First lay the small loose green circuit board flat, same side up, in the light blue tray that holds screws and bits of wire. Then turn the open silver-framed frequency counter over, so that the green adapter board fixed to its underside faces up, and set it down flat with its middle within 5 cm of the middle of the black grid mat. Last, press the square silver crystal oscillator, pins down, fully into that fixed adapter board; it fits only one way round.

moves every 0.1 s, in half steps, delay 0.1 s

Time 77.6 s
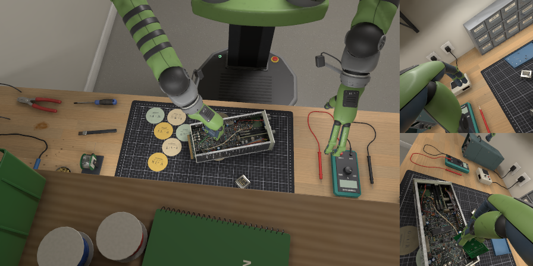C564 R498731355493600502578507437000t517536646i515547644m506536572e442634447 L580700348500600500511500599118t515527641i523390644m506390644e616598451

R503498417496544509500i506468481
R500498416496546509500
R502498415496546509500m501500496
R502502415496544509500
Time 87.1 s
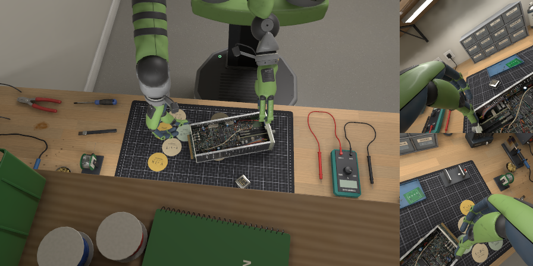C564 R475716364555582513425556465032t515517647i523564644m506565644e465611453 L536719373504596472491528596032t515483647i523436643m506436643e529622493

R481502558505536475500 L457534530491494500500
R483504557504536473500 L461536528493494499500
R483504557504534473500 L463538525493496499500
R483506557503534471500 L467538523493496499500
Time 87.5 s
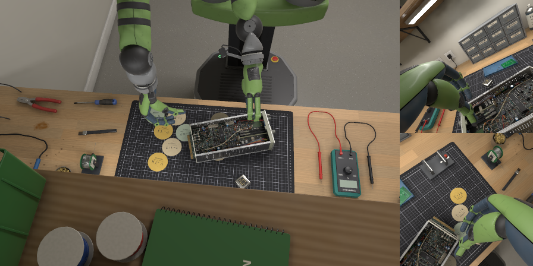C564 R472716373570572501430569483032t515517647i523564644m506565644e458608460 L529726377505595468488532594032t515483647i523435643m506436643e521633501

R484506559503534471500 L469538522493496499500
R484506559503534471500 L472534520496496500500
R486506558504534473500 L474530519496496500500
R486506558505534472500 L477526517496496500500
